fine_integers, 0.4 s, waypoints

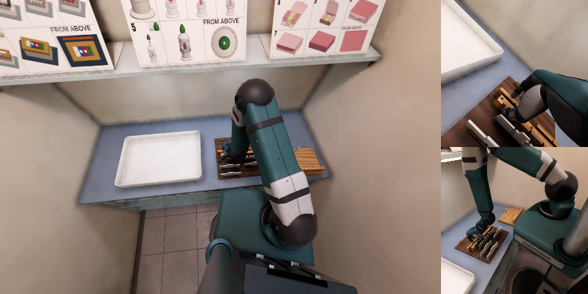R 422 236 111, -3 7 -100, 91 42 1, 16, tips 15 25 124, 15 68 126, 6 44 75. Base. Camera 4 185 964, 47 9 -88, 18 -98 0
42206,23564,11110,-16594,-25960,-711,1564,1548,2536,12412,1500,6848,12560,641,4351,7458,0,0,0

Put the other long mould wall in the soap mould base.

46645,13951,11354,-18944,-24944,-151,1559,1559,2527,12414,1527,6847,12485,633,4348,7483,-1,-1,-1
